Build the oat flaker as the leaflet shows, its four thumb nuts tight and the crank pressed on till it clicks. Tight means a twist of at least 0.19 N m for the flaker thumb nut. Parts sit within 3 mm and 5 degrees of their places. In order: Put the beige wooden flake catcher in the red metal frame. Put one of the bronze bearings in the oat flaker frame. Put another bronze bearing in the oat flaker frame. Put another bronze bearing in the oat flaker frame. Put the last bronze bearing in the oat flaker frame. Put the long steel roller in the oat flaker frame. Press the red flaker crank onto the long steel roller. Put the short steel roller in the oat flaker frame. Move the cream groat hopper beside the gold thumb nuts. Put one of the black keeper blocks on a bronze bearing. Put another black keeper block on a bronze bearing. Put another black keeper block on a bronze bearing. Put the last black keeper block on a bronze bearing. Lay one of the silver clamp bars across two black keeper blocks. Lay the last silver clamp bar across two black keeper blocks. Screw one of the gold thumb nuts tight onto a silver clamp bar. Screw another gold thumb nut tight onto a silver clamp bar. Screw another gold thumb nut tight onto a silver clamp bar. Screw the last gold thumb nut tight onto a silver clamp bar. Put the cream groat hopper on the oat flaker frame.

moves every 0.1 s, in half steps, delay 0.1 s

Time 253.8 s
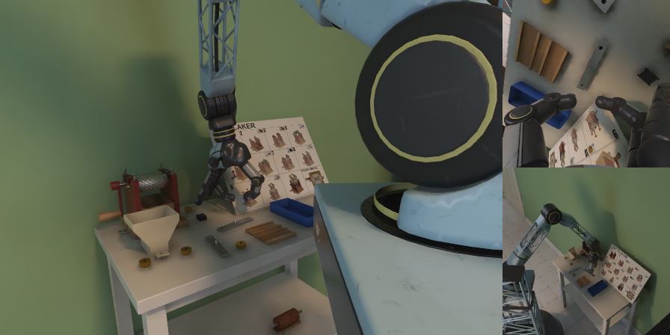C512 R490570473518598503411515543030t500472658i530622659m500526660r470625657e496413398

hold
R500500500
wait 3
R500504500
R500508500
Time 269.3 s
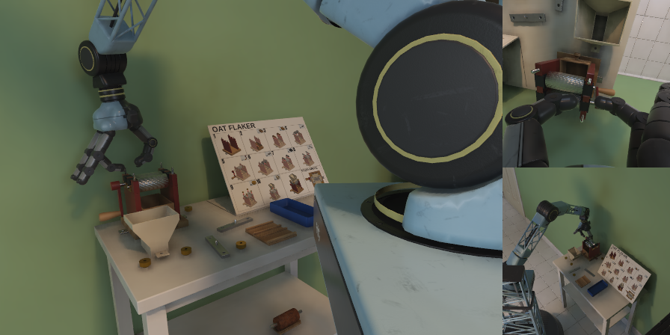C512 R419540460509599507425512435026t500474657i530621660m500523660r470622659e489412391

Ri500505496
R503498498t500502500i500505496m500499500r500503497
R515486491t500505500m500496500
R534476482500498500500t500505500
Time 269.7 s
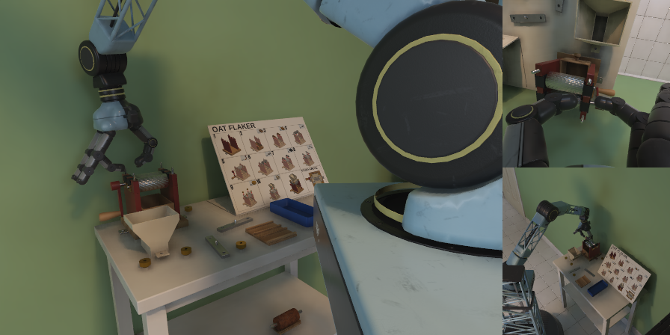C512 R420539460509599507425512435024t500475658i530624657m500522660r470621660e490410391

R563490469498496501500t500504500m500496500
R587514459498496504500t500500499i500501499m500498499
R600532453496494505500t500504497i500498501m500491496r500501499
R603542450496492505500t500501500i500501499m500499500r500504496
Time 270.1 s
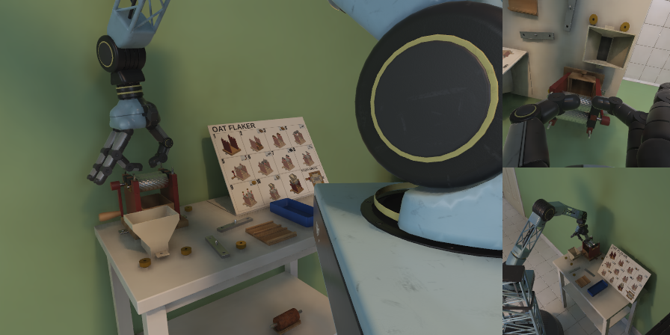C512 R440542450506600506428509431013t500479656i530621660m500516658r470620661e501401386

R602550448495492503500t500502499i500501499m500496499r500503497
R601554451495492503500t500506498i500500499m500491497r500500499
R598558453494490506500t500500501i500505496m500502502r500503497
R596564454493492504500r500503497
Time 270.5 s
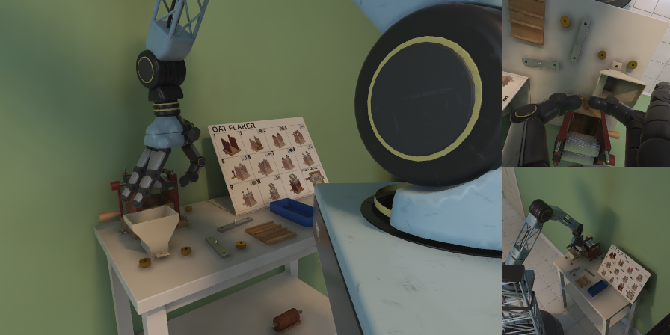C512 R462555439502600503432504426007t500482656i530619662m500513658r470617664e511396385

R587568459495494503500i500503497r500508493
R574568464497494502500i500505496
R551558476498496501500
R527546486498498501500i500505496m500501500
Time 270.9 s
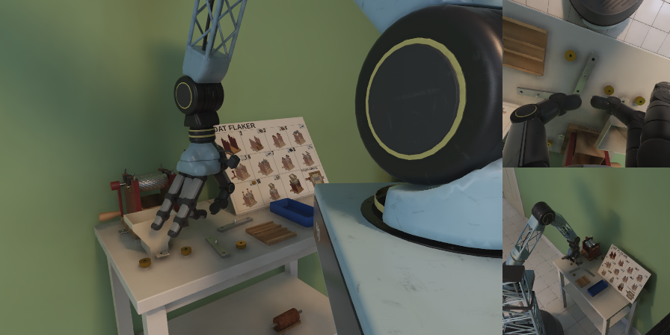C512 R475567432500600501435501424014t500480658i530621660m500517660r470621660e515398390

R512530493i500504496r500504496
R506512499i500502498
R502502499r500504496
hold
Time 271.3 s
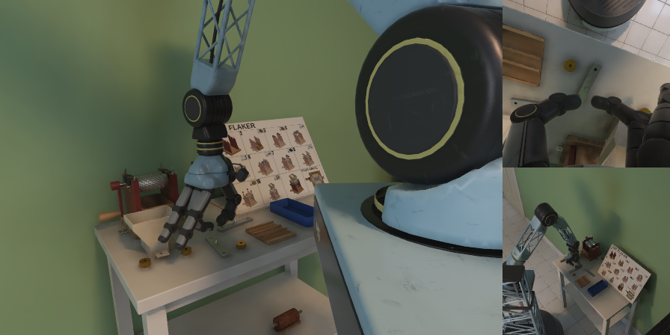C512 R477571431500600501435501424015t500480658i530625657m500518660r470622660e514400392

R500502500
hold
hold
hold
R500514500500506500500
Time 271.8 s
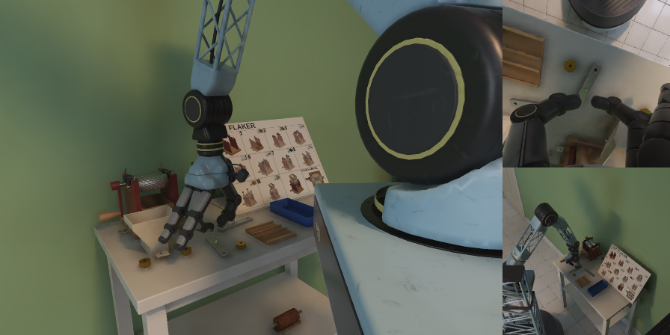C512 R477572431500600501435501424015t500480658i530625657m500518660r470622660e514400392

R500530500500510500500
R500534500
R501530502500502500500
R500522500
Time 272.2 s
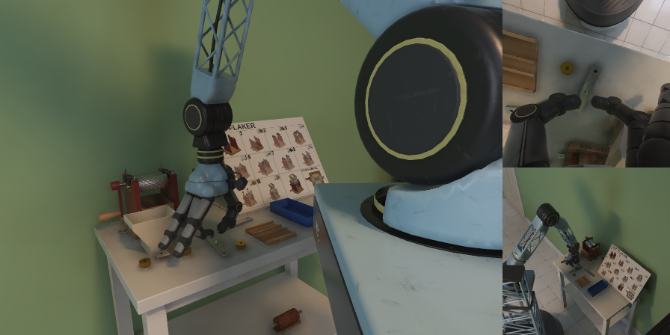C512 R477577432501600500432501427015t500480658i530625657m500518660r470622660e511404396

R500514500t500502500m500498500r500503497
R501508497t500505500m500495500
hold
R500502500t500504500m500495500
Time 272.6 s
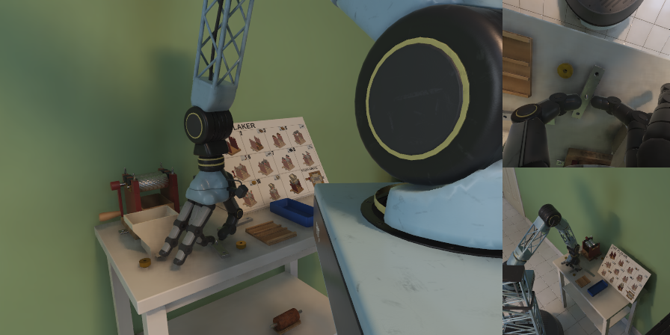C512 R477580431500600500432501427010t500482658i530625657m500515660r470621660e509405397

Rt500504500m500495500
Rm500495500
Rt500504500m500495500
Rt500504500m500496500
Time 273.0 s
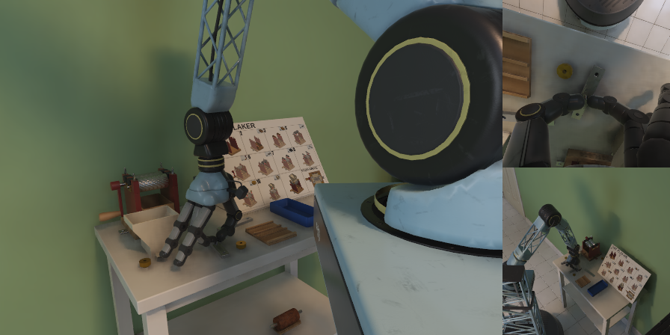C512 R477581432500600500432501427000t500486658i530625657m500510660r470621660e509406397

Rt500504500
Rt500501499i500499501m500497498
Rt500502497i500495505m500494495r500501499
Rt500504496i500493506m500490494r500496503
Ri500493506r500493506
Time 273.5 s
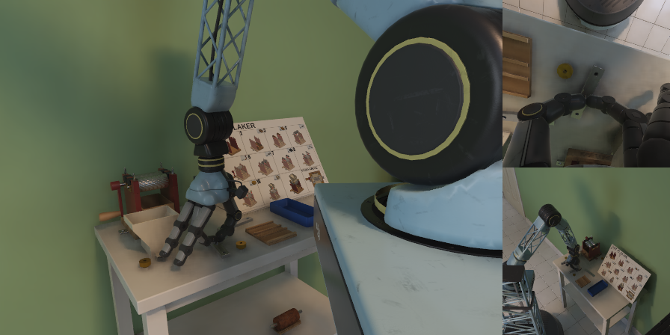C512 R477581432500600500432501427000t500487658i530621660m500509660r470618662e509406397

R500496500t500507496i500492506m500489493r500494505
R500482500t500511493i500492506m500482488r500497502
R500464500t500514491i500492506m500478485r500497502
R497438502i500492505r500497502
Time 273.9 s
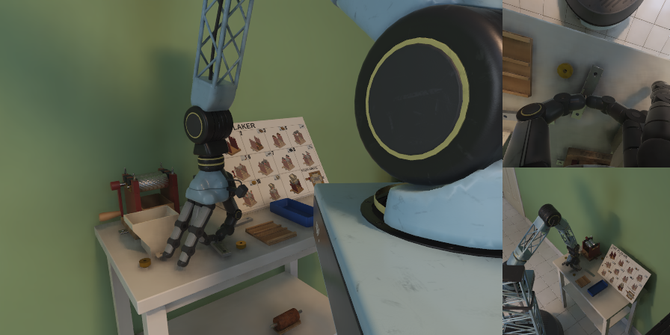C512 R477577432500600501432501427000t500487658i530612667m500508660r470610669e511403395

R487418506500498500500i500493505
R467406515500496500500i500495503
R446404523500496500500i500495503r500501499
R425410531500496500500i500499500m500478484
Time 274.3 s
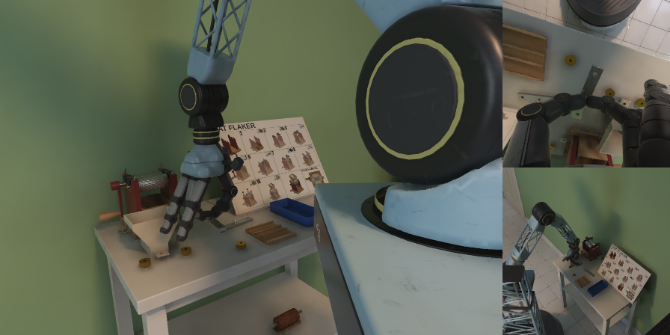C512 R470557435500600501433501425000t500487658i530604672m500508661r470606672e518394385

R414420536498494501500i500498501
R405432541498492501500i500498501
R403442545500494500500i500496502
R397448546500494500500
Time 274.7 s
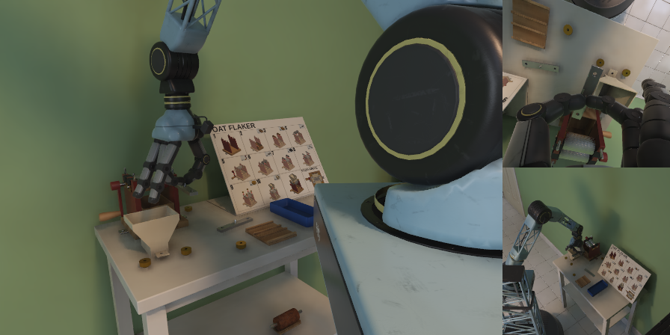C512 R453543442500600501437500423000t500487658i530602673m500508661r470603673e514395384

R394454545500494500500
R393460548500494500500i500497501
R392468546501494502500
R396480544501494502500
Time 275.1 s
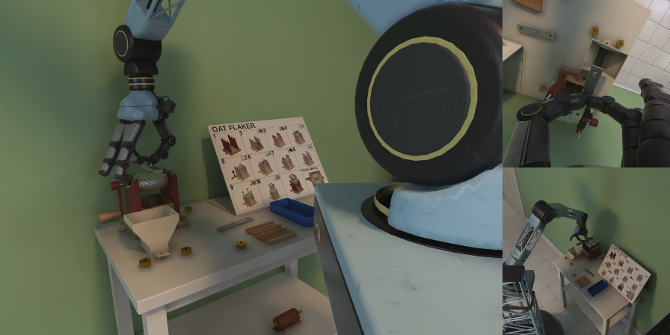C512 R430533453500600500440500420000t500487658i530598675m500508661r470603673e504403391

R405496541i500497501
R435516528503498501500
R467530515
R490522506
